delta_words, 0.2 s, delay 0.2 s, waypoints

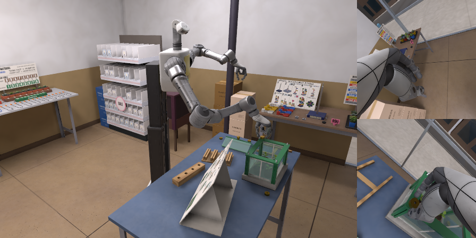R 515 666 1359, -1 100 -1, 87 0 -49, 19, tips 14 26 135, 16 74 135, 7 48 72, -11 44 65. L 542 466 2111, 0 100 0, -100 0 2, 18, tips 16 -34 134, 26 -68 135, 7 -68 135, -11 -44 71. Base. Camera 851, -1 37 93, 100 2 0

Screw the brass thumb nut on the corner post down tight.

R right 0 tipaway 1 ccw 47t500501500i500500500m500500505r500500506 L right 0 tipaway 0 open 1t500500500m500500500r500500499 B500500500
